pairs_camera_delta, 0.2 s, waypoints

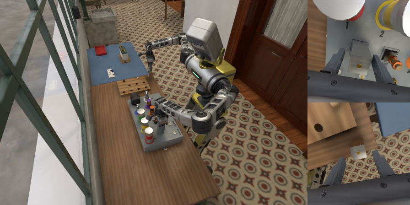R -34 -317 1667, 2 73 69, -20 -67 71, 59. L 43 155 1163, 1 73 69, -33 -65 69, 59. Base. Camera 1020, -2 -73 -69

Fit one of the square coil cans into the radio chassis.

R: position x=+0 y=+0 z=+0 | L: position x=+0 y=+0 z=-1 rotation rx=+0.1 ry=+0.3 rz=-0.3 grip=+7 | base forward=+0 left=+0 turn_left=+0.0
